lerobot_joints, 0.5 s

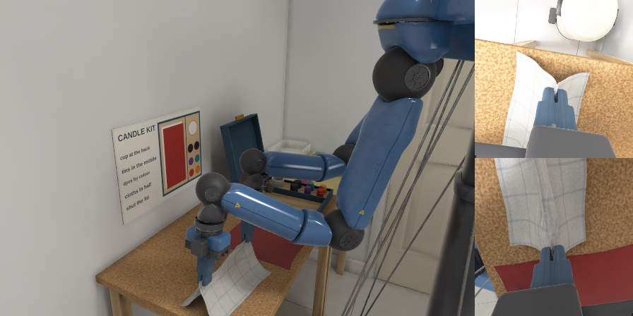R joints -52 34 69 5 -97 -39, 417 247 96, 0 13 -99, 100 3 0, 3. L joints 33 8 108 -7 -110 57, 409 457 97, 2 15 -99, 100 4 3, 3. Torso joints 683. Base. Camera -1 968 626, 50 -80 -33, -85 -53 0
{"right_j1.pos": -52.2, "right_j2.pos": 33.7, "right_j3.pos": 68.5, "right_j4.pos": 4.5, "right_j5.pos": -96.5, "right_j6.pos": -39.0, "right_grip.pos": 3, "left_j1.pos": 32.8, "left_j2.pos": 7.5, "left_j3.pos": 108.4, "left_j4.pos": -6.7, "left_j5.pos": -110.2, "left_j6.pos": 57.1, "left_grip.pos": 3, "t1.pos": 683.3, "forward.pos": 0.0, "left.pos": 0.0, "turn_left.pos": 0.0}

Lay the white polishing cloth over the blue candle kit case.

{"right_j1.pos": -48.7, "right_j2.pos": 25.6, "right_j3.pos": 91.6, "right_j4.pos": 7.4, "right_j5.pos": -107.0, "right_j6.pos": -32.4, "right_grip.pos": 4, "left_j1.pos": 22.8, "left_j2.pos": 4.5, "left_j3.pos": 121.2, "left_j4.pos": -11.7, "left_j5.pos": -111.7, "left_j6.pos": 56.6, "left_grip.pos": 4, "t1.pos": 683.2, "forward.pos": 0.1, "left.pos": 0.1, "turn_left.pos": 0.0}
